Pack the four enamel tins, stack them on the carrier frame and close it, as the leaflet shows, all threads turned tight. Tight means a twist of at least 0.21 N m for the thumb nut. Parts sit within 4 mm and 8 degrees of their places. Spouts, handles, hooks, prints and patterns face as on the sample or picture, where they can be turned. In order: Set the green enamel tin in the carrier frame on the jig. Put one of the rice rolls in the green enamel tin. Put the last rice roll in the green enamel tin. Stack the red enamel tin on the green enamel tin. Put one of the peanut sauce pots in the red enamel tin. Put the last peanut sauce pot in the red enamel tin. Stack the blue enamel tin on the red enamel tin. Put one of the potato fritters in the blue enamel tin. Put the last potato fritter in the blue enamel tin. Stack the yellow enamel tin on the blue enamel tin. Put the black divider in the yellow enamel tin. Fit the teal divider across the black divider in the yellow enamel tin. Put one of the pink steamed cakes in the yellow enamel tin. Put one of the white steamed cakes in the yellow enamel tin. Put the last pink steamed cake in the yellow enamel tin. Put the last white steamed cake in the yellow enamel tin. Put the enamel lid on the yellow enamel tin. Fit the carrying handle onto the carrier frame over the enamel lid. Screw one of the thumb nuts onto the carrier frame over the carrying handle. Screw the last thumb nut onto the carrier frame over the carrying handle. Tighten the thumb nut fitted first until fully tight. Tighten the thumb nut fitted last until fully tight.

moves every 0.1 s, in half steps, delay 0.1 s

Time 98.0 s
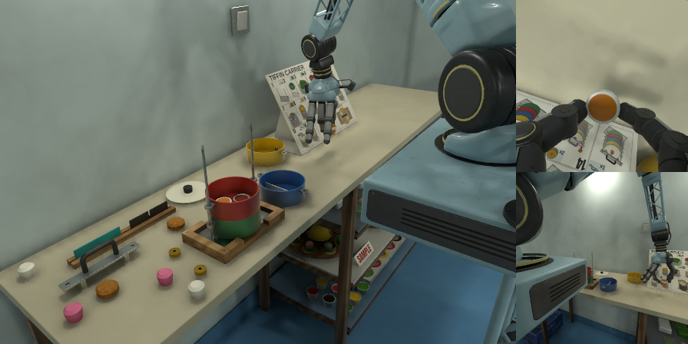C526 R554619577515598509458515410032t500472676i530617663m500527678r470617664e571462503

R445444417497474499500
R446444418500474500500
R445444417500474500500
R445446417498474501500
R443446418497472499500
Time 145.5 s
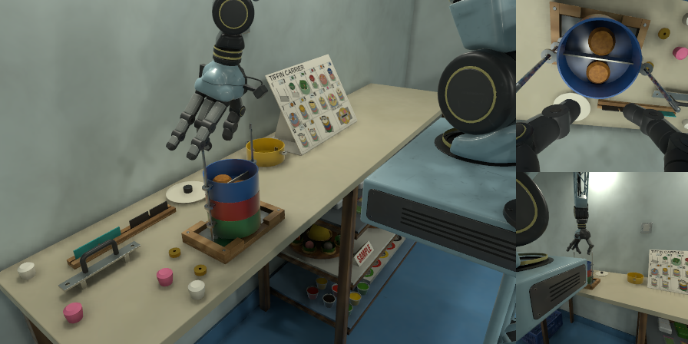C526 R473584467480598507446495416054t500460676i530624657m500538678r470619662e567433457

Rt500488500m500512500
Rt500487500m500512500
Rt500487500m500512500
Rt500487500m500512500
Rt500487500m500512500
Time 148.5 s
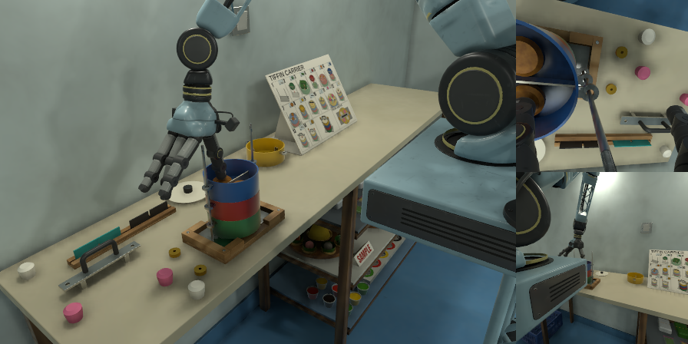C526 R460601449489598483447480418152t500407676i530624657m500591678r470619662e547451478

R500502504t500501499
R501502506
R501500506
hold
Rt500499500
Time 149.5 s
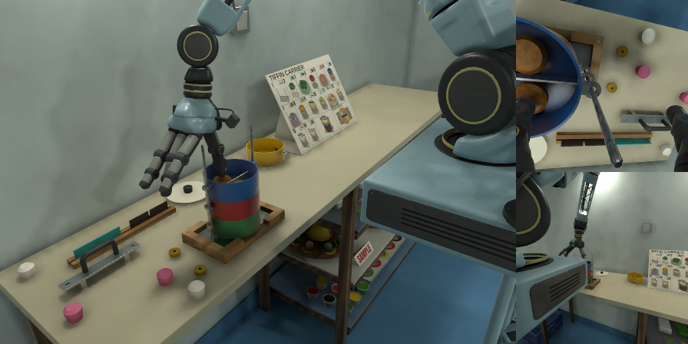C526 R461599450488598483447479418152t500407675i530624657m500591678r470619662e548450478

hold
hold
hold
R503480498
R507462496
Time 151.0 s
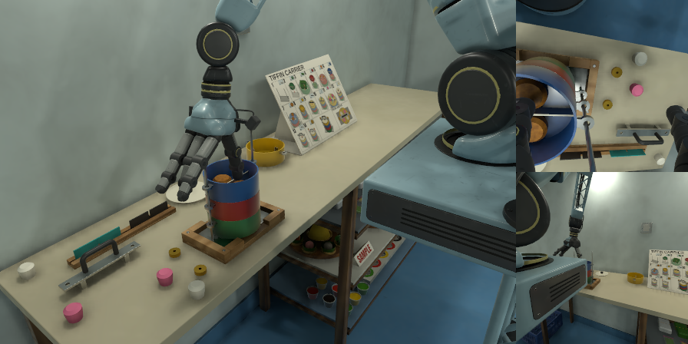C526 R471598441488598483447479418152t500407675i530624657m500591678r470619662e553444472

R501512502
R500510500
hold
Rt500501501
R504502500t500501501
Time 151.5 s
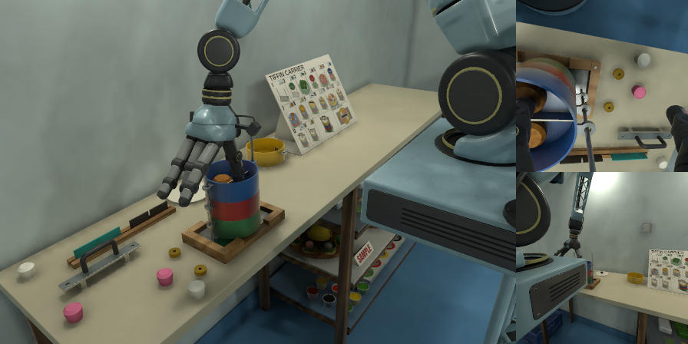C526 R471601441489598483447480418152t500407675i530624657m500591678r470619662e551446472

R506502499
hold
R502500499
R500496500
R500492500
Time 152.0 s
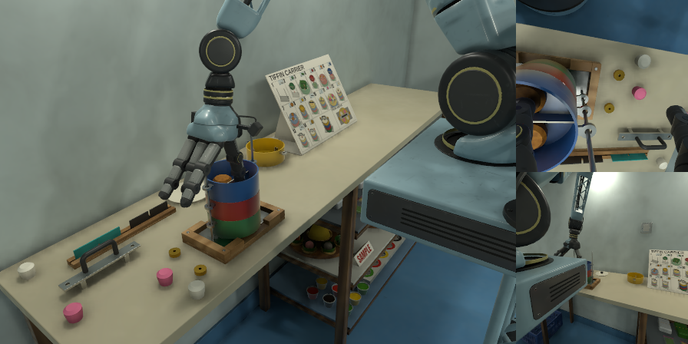C526 R472601441489598483447480417152t500407676i530624657m500591678r470619662e551445472

R500482500
R500476500
R500482500
hold
hold
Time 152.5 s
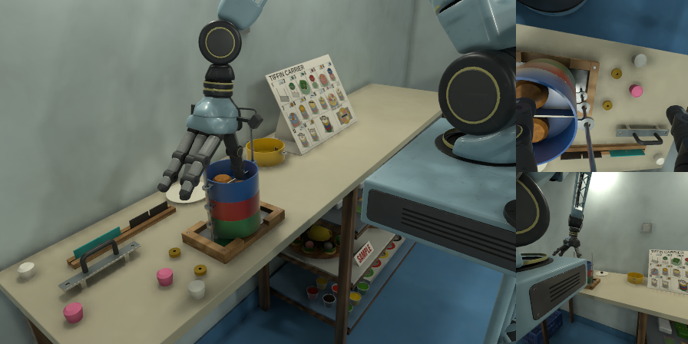C526 R472597441488598483447479418152t500407676i530624657m500591678r470619662e554444471

R500480500t500502500m500498500
R501458502t500505500m500495500
R497450507
R492456514t500502500m500500499
R484466535t500502500i500497503m500497501r500504497
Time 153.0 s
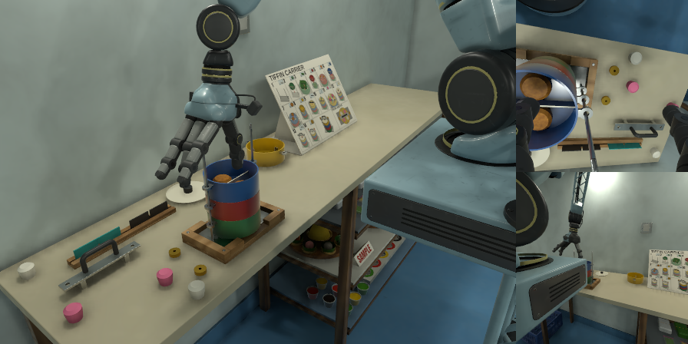C526 R472590442488598483447479418150t500412676i530624657m500586678r470619662e559441470

R483474560t500500499i500501500m500499500r500506495
R485480587t500501500i500500501m500497501
R489482605t500501501i500497503m500496501r500500499
R496488613t500501500i500500499m500500499r500501499e527522552
R504494615t500502501i500498501m500498501r500499501
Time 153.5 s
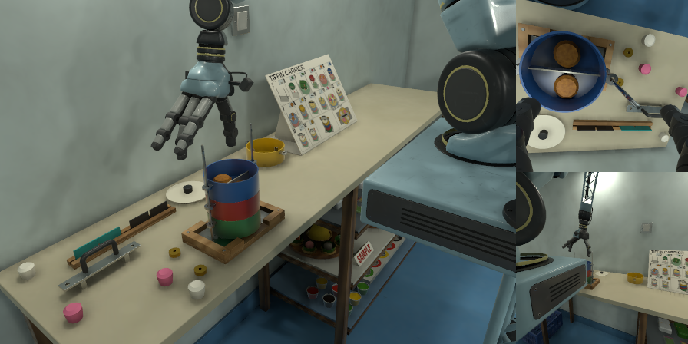C526 R468583461489598483447479418147t500413677i530623659m500583679r470622659e565442476

R509498614502496499500t500502500i500497502r500496504
R513500614503492498500t500499499i500502498m500502499r500501499
R515504613505488497500m500502499
R518508613505486497500
R520510614505484497500
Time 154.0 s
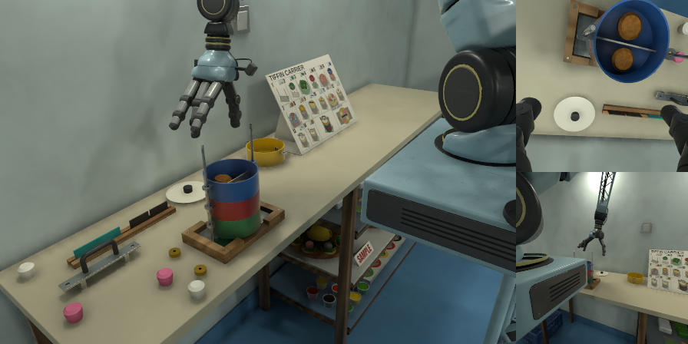C526 R471583491491598484453481414147t500414676i530623658m500584678r470623658e571449489

R524512612508482498500
R524514609508480498500
R526516608508480498500
R529520609508480498500
R531522608508480498500e516538542
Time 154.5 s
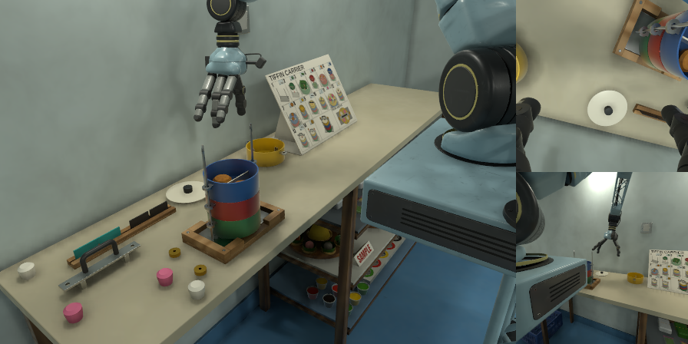C526 R477587520496599487468487406148t500413676i530624657m500584678r470625657e574458500

R534524606508480498500
R537530604508480498500
R539534603509480499500
R540538597509480499500
R545544592509480499500
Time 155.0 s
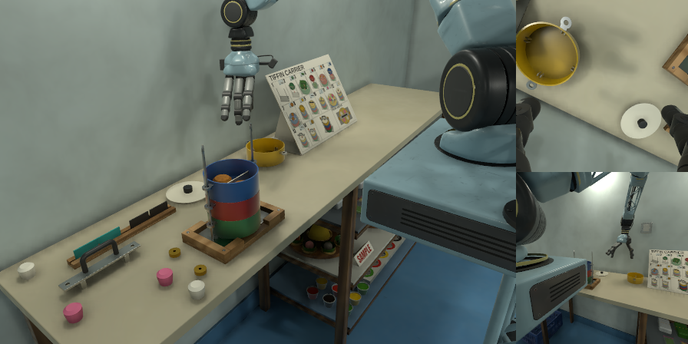C526 R486594547499600493486493401148t500413676i530624657m500584678r470625657e579468511

R548548586509482499500
R549550573507486500500e526536531
R546550556506488499500e526534527
R540548539504490500500e520526521
R533544524504492500500e516518514
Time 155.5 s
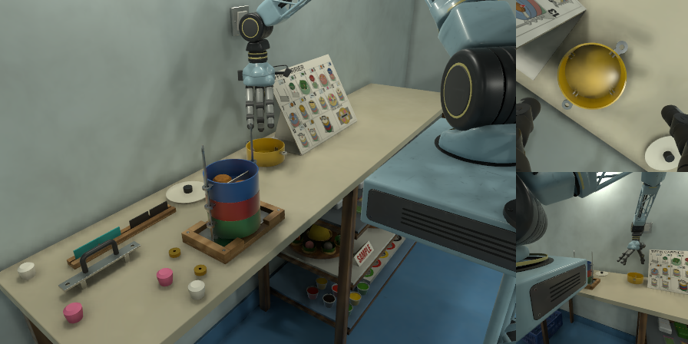C526 R498607566500600498500498400148t500413676i530624657m500584678r470625657e584478519

R527536514503494501500e512512509
R522526510503496501500e510508505
R512514504
hold
hold
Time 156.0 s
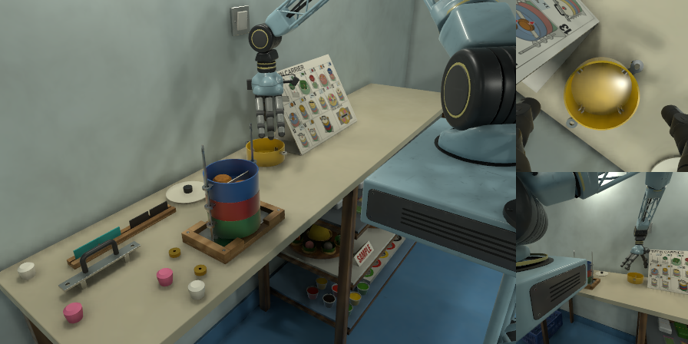C526 R504614569500600500504500400148t500413676i530624657m500584678r470625657e587481522

hold
hold
R492520498
R483542499
R478562499
R484568500
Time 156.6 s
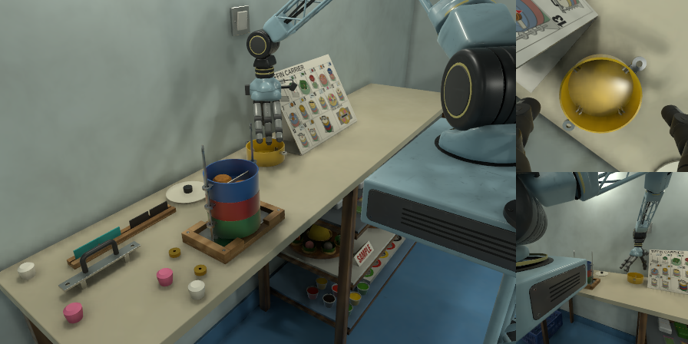C526 R501619569500600500504500400148t500413676i530624657m500584678r470625657e585484523

R492564498
R497554499
R500540500
R500528500
hold
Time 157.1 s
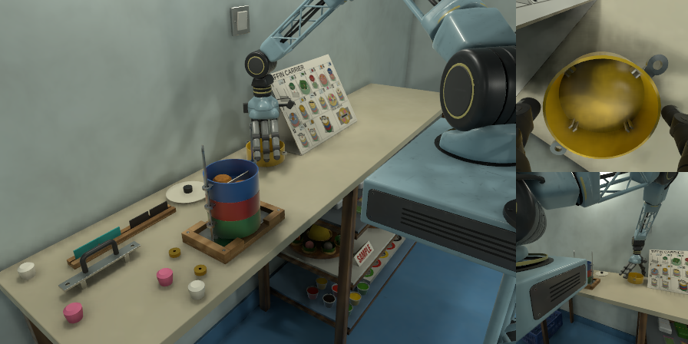C526 R499633569500600500504500400148t500413676i530624657m500584678r470625657e580493527

R502506499
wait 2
Rt500503500m500499500
Rt500506500m500496500
hold
Rt500504500m500496500
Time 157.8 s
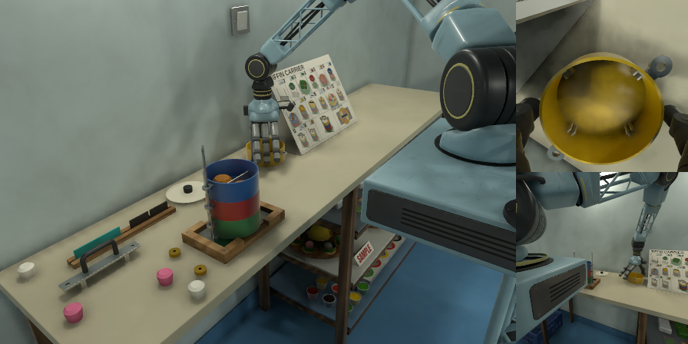C526 R500635569500600500504500400140t500418676i530624657m500581679r470625657e580494528

Rt500502500m500496500
Rt500502500m500496500
Rt500502500m500496500
Rt500503500m500497500
Rt500503500m500497500
Rt500503500m500497500
Rt500503500m500501500
Rt500501501i500500501m500497501r500499501
Rt500506502i500497503m500489502r500494505
Rt500510502i500493506m500480502r500493506
Rt500511502i500493506m500480502r500493506
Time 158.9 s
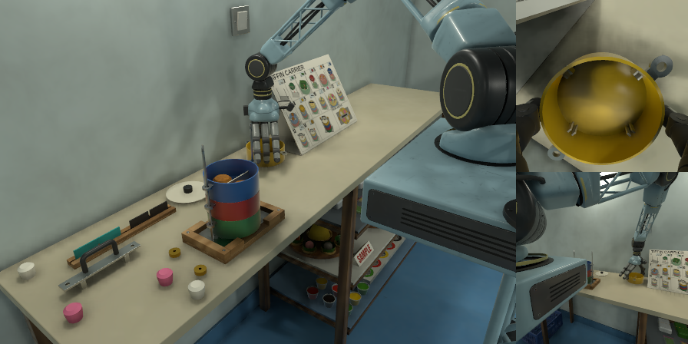C526 R500634569500600500504500400127t500423676i530624657m500574679r470624658e580494528

Rt500512501i500492506m500480501r500492506
Ri500492506r500492506
Ri500492506r500492506
Rt500512502i500492505r500492505
R500496500i500492505r500492505
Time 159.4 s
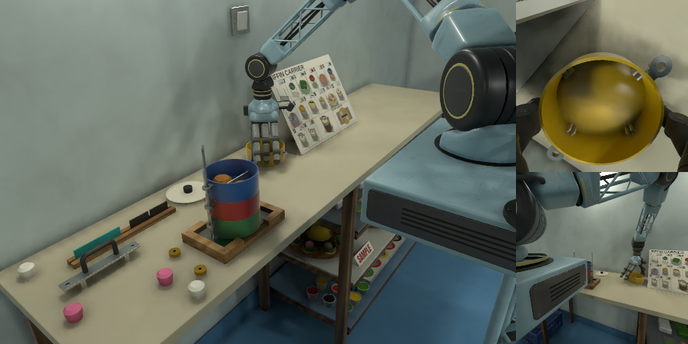C526 R500635569500600500504500400125t500424676i530613666m500572679r470612667e580494528

R500478500i500492505r500493504
R500454500i500492505r500493504
R501426497500506500500i500492505r500494503e516458481
R500406493500514500500e518446472
R499394482500522500500i500497501r500496502e517432462
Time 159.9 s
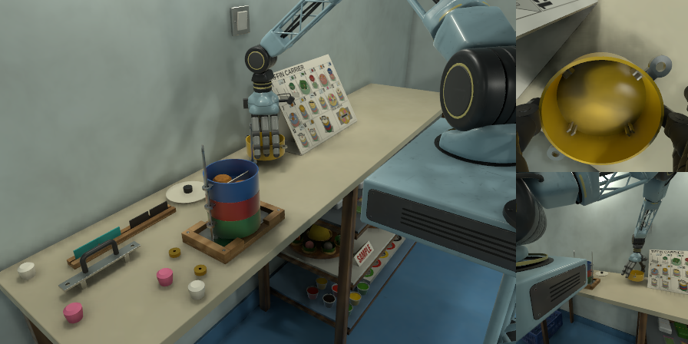C526 R500626569500600500503500400125t500424676i530601674m500572679r470601674e582489525

R499392472500528500500r500496502e514424454
R500394458500530500500e512420446
R504400449499532498500i500498501
R505408436499534498500
R505414427498534501500
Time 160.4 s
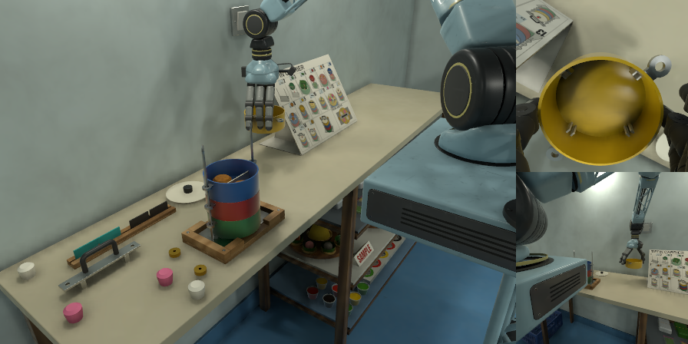C526 R500600561500600501479501402125t500424676i530597675m500572679r470596676e585469513

R504420418498536501500
R505426412499538498500
R505434408499538498500
R505440404497538499500
R507446400497538499500
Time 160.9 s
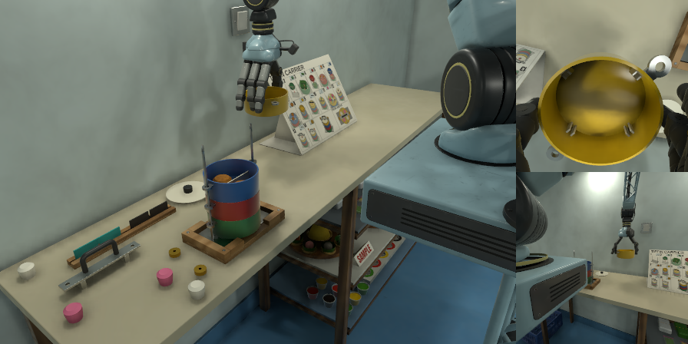C526 R501580539500600501448501415125t500424676i530595676m500572679r470596676e586448492

R506452398497538499500
R505456396499538498500
R505460394498538501500e504452406
R506466391498538501500
R508470390497538499500
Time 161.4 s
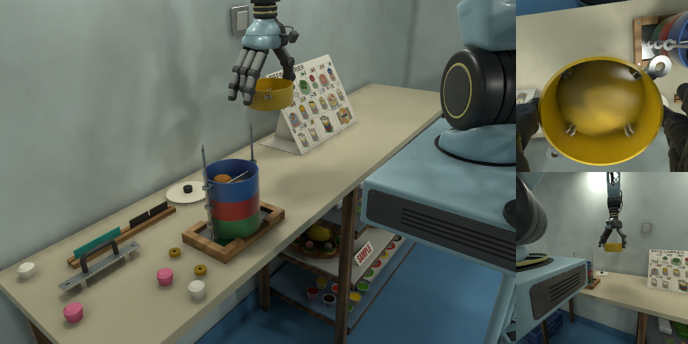C526 R503569513500600501422500437125t500424676i530595676m500572679r470596676e586434467

R506474391499536498500
R505476389497536499500
R507480388497534499500
R507486388497532499500
R504492392497530499500
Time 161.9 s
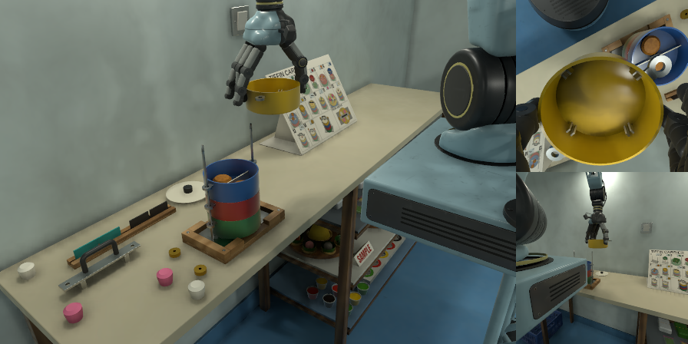C526 R505562485500600501406500466125t500424676i530595676m500572679r470596676e586425439

R504498399497526499500
R505504412498522501500
R505508424498518501500
R504514441497514499500
R502524457499510498500
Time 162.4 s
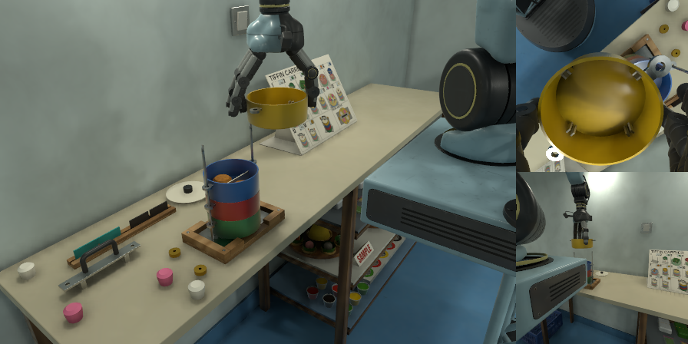C526 R507563460499600501401499488125t500424676i530595676m500572679r470596676e587423417

R501538478
R500546493
R500542500498500501500
R500532500
R500516500
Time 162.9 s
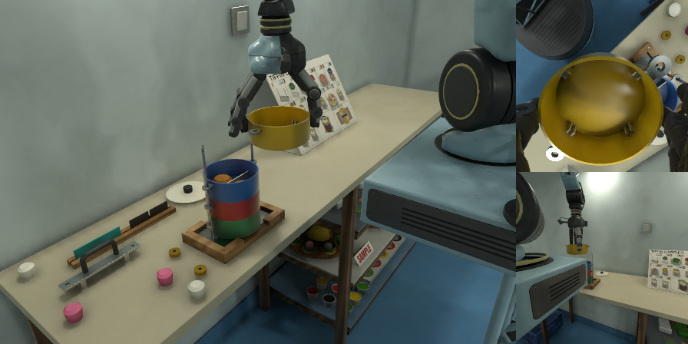C526 R507572455500600500400500493125t500424676i530595676m500572679r470596676e585423425

hold
hold
hold
R479502508
R457504514e483514576
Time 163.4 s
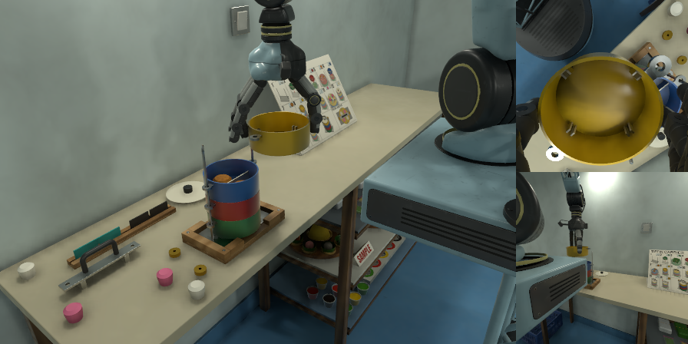C526 R507574454500600500400500493125t500424676i530595676m500572679r470596676e585423428

R433508524e470522605
R423508531498500501500e458528605
R419508528e450532591
R423508528
R436508522
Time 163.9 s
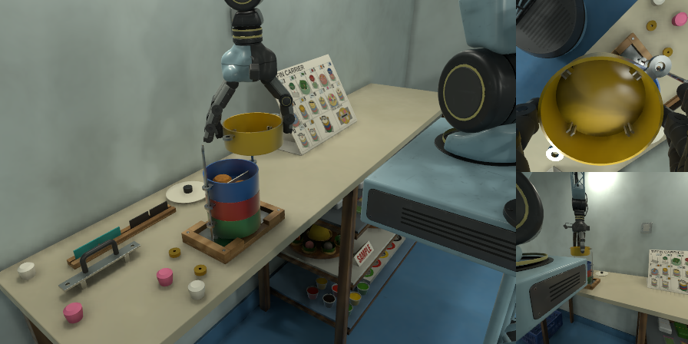C526 R491576460500600499400500493125t500424676i530595676m500572679r470596676e576429451

R448508518
R465510512
R481512507
R495512503
R500512500
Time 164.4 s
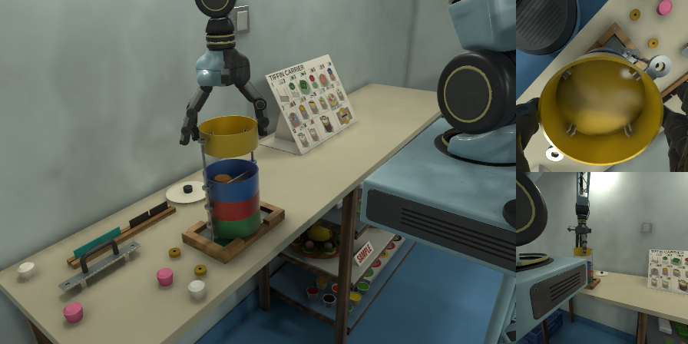C526 R479579464500600499400499493125t500424676i530595676m500572679r470596676e567435462

R500514500
R500514500
R500520500
R500526500
R500536500
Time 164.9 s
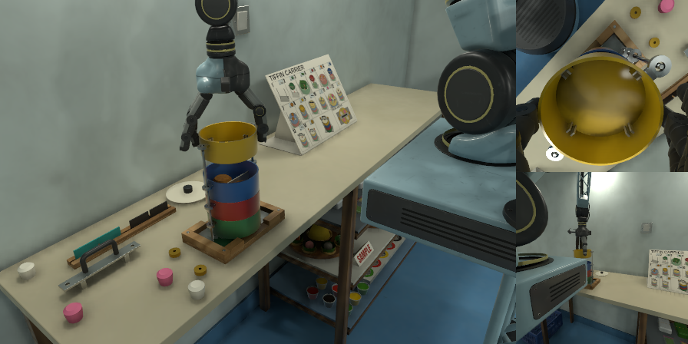C526 R479583465499600499400499493125t500424676i530595676m500572679r470596676e565436464

R500544500
R502540499
R502528499
R502512499
hold
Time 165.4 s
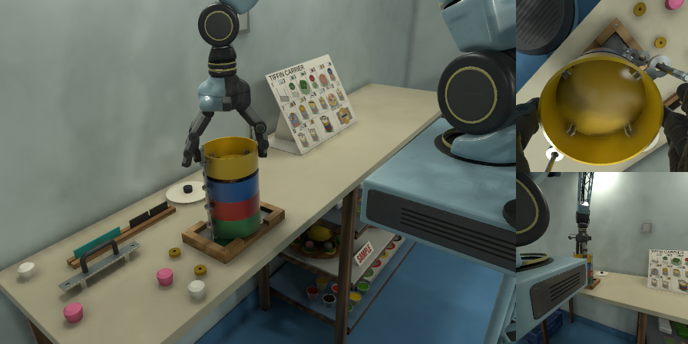C526 R479592464499600499400499493125t500424676i530595676m500572679r470596676e559440468

hold
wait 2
R500500500500498500500
R500502500
R498504501
R500504500
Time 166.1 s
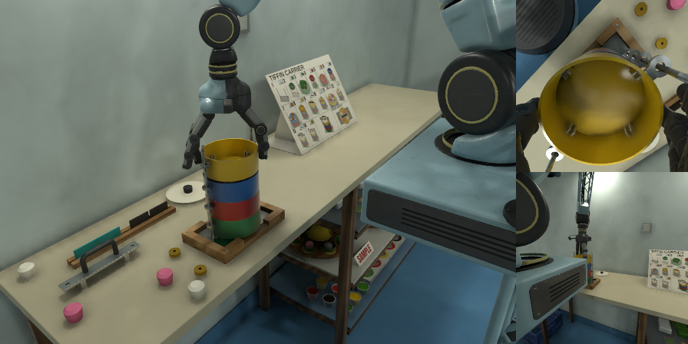C526 R479593464499600499400499492125t500424676i530595676m500572679r470596676e559440468

R500504500
R500504500
R500506500
R500506500
R500498500
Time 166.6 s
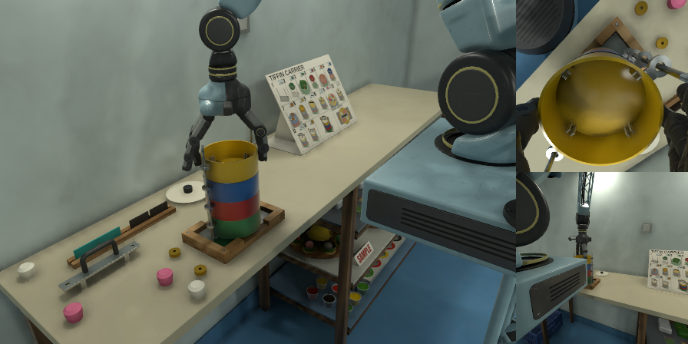C526 R479594465499600499400499492125t500424676i530595676m500572678r470596676e558441469

R500498500
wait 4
Rt500509502i500499500m500486502r500499500
Rt500503501i500499500m500495501
Rt500499500i500501500m500501500r500501500
Ri500501500r500501500
Rt500499500m500501500
Rm500501500
Rt500497500m500503500
Rt500493501i500509495m500509500r500509495
Rt500492502i500516491m500509501r500516491
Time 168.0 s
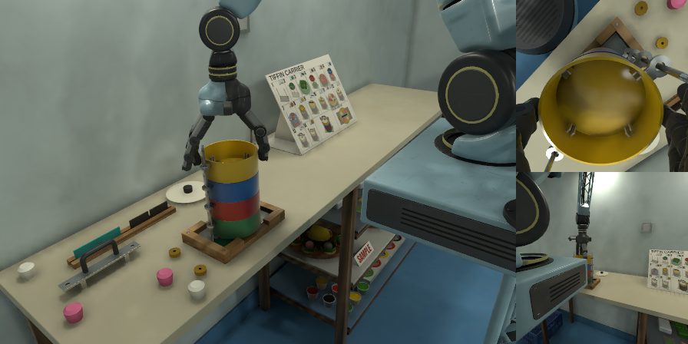C526 R479594465499600499400499492131t500421676i530596676m500575678r470596676e558441469

Ri500521487m500509501r500521487
Rt500496500i500519487m500508500r500519487
Rt500495498i500513490m500506499
R502498499t500498498i500509492m500499499r500509492
R502480499t500502499m500494500
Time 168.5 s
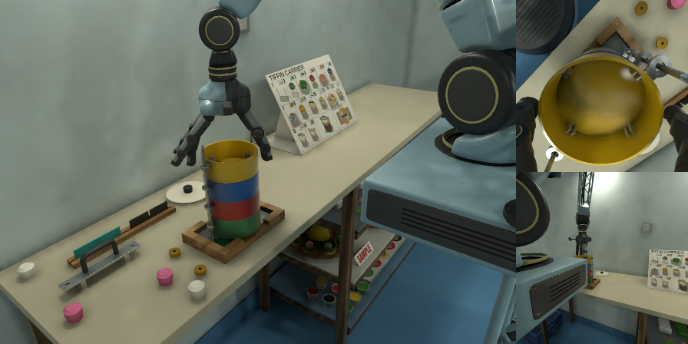C526 R479594464499600499400499492152t500412677i530619662m500589678r470620661e558441469

R500458500498498501500t500507500m500490500r500503497
R493448500498492501500t500510500m500490500
R483450499500484500500t500510499m500489499
R467458496500474500500t500509499m500489499
R457464495500466500500t500507499m500489499
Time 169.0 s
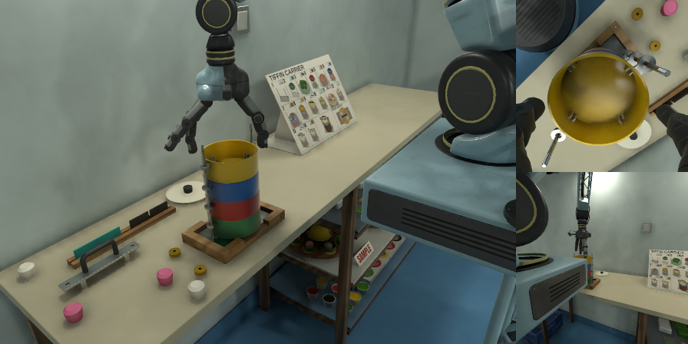C526 R477585464499600499401498486133t500420676i530624657m500576678r470621660e563438466

R455472495500462500500t500506500m500490500
R450478495498462501500t500507500m500489500
R449482493498462501500t500508500m500489501
R450486495499462503500t500509500m500488500
R452492494501462502500t500509500m500488500e476528533
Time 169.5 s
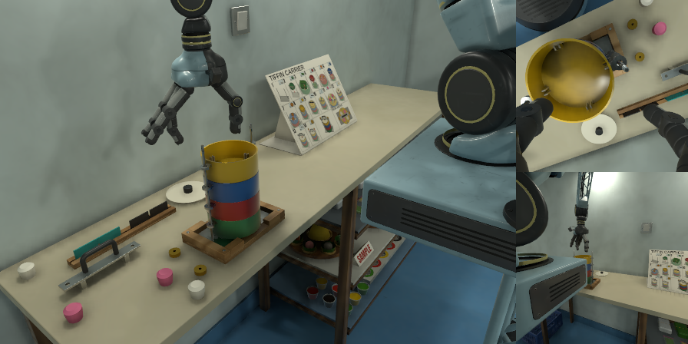C526 R465577463499600498411498455107t500430676i530624657m500560678r470621660e560441471

R454496493501462502500t500509500m500488500
R453498496498462501500t500509500m500488500
R455502495498462501500t500509500m500488500
R456506494498462501500t500509500m500488500
R456510494501462502500t500510500m500488500
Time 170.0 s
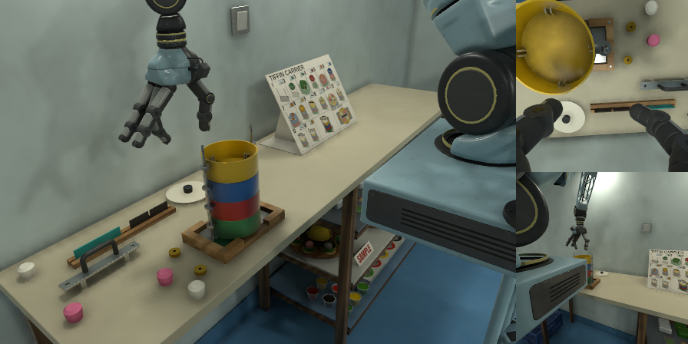C526 R453576461499600497432497427078t500441676i530624657m500542678r470621660e552449479

R457512495501462502500t500510500m500488500
R459514494499462503500t500511500m500488500
R461518493498462501500t500511500m500488500
R462522495498462501500t500512500m500495500
R465526496501460502500t500512500m500495500
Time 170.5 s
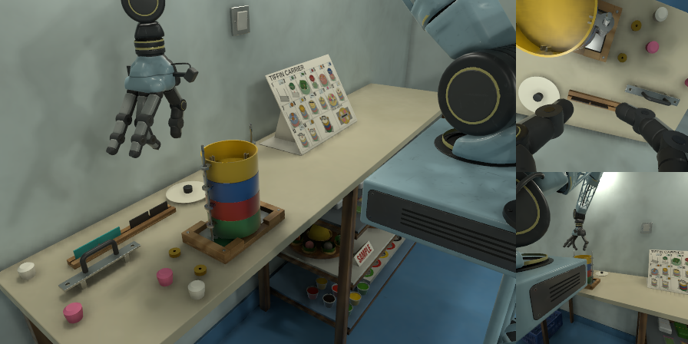C526 R442579460499600496461496408047t500455676i530624657m500525678r470621660e543458486

R467530496501460502500t500512500m500497500e467544527
R469530495498462501500t500513500
R470534497498462501500t500513500
R472536496498462501500t500502499i500500501m500496499r500503497
R476538496498462501500t500504498i500497503m500491497r500501499
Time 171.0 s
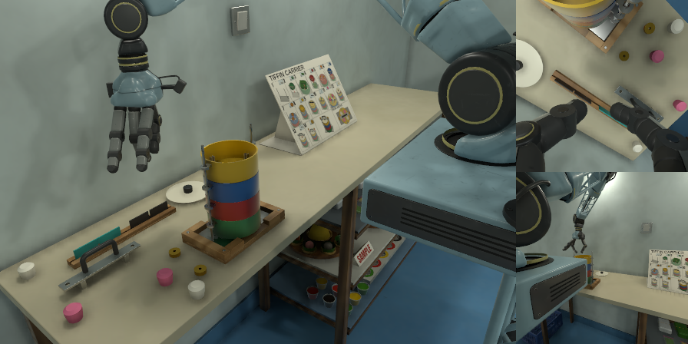C526 R434587459500600496495496400025t500472676i530624657m500520678r470621660e534470492

R478540499501462502500t500503500i500501500m500501500r500503497
R482542497501462502500t500502500i500501500m500501500
R484542496498462501500t500505499i500497502m500496499r500502498
R485544498498462501500t500500501i500500499m500503501r500504496
R488548500500462500500t500500501m500501501e476550519
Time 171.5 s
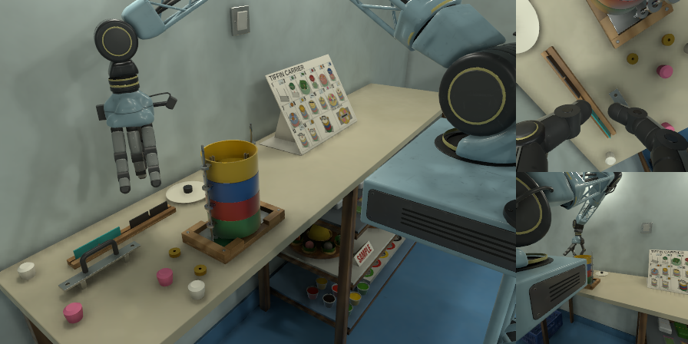C526 R428597458502600495529495405018t500476675i530625657m500517677r470620661e527481496

R489550497500462500500t500501501i500503497m500505502e477550516
R490550499498462501500t500502500i500503497
R492550498498462501500m500502500
R495548499500466500500i500506495
R496546498500470500500i500507494
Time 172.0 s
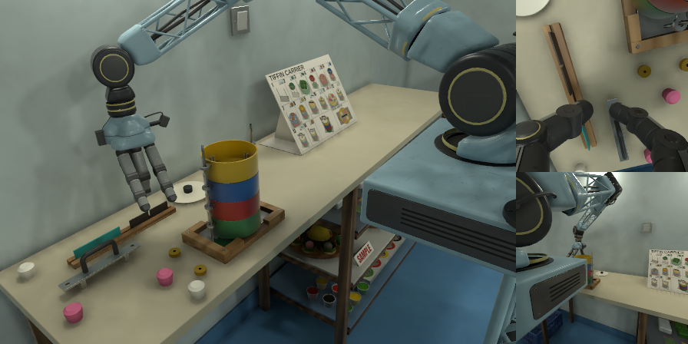C526 R425610458503600495560494420018t500477676i530618663m500519678r470620661e521494500

R498540501500476500500
R500534500500480500500
R500526500500484500500
R499520498500488500500
Re500514507
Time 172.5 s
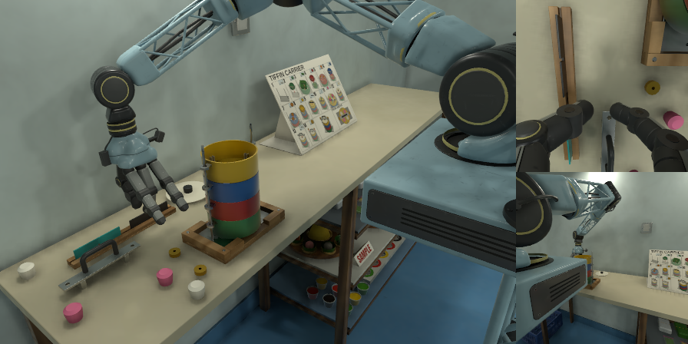C526 R424620458505600496576494435019t500478676i530624657m500520678r470620661e517501501

R500504500
hold
hold
R495506519
R491514538
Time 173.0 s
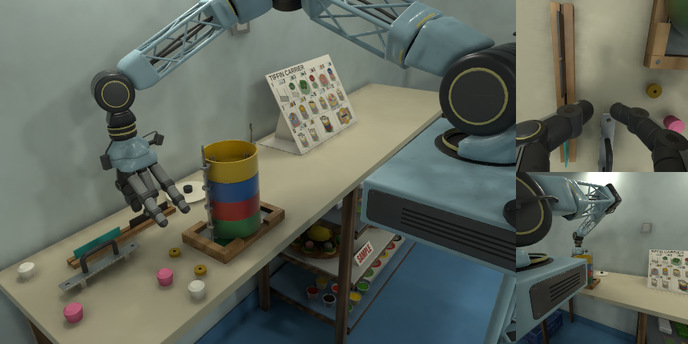C526 R424621457505600496577494437019t500478676i530625657m500520678r470620661e517503502

R486524558498500501500
R484526566
R485528563501500502500
R487528552
R493536530
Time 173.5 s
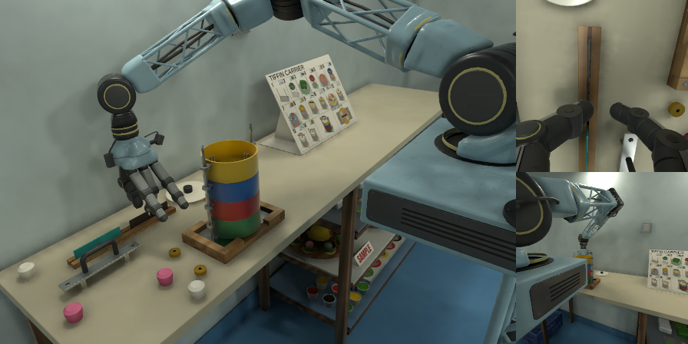C526 R421626471505600496577494437019t500478676i530625657m500520678r470620661e518509505

R497540514
R499536503e493526504
R502528499
hold
R500504500
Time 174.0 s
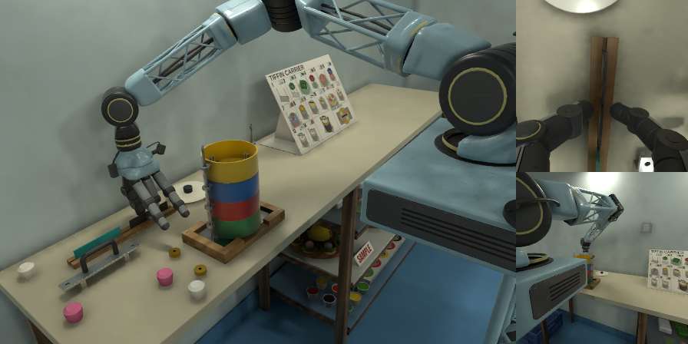C526 R420635475504600496577494437019t500478676i530625657m500520678r470620661e516515507

hold
hold
Rt500502500m500498500
Rt500505500m500495500
Rt500505500
Rt500505500m500495500
